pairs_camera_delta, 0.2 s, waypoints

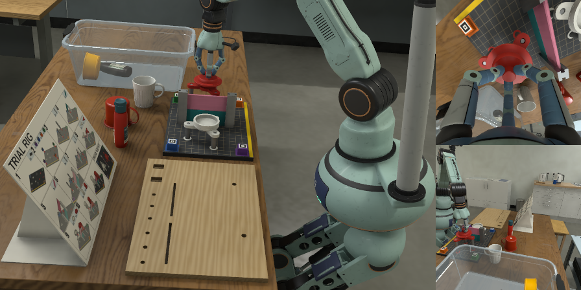R -31 -248 1741, -8 85 52, -86 20 -47, 18, tips 0 -16 146, 16 9 146, -15 9 146. Base. Camera 862, 8 -85 -52

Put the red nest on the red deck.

position x=+0 y=+6 z=+5 grip=-15 thumb thumb_x=+0 thumb_y=+13 thumb_z=-6 index index_x=-16 index_y=-10 index_z=-9 middle middle_x=+16 middle_y=-10 middle_z=-9 | base forward=+0 left=+0 turn_left=+0.0
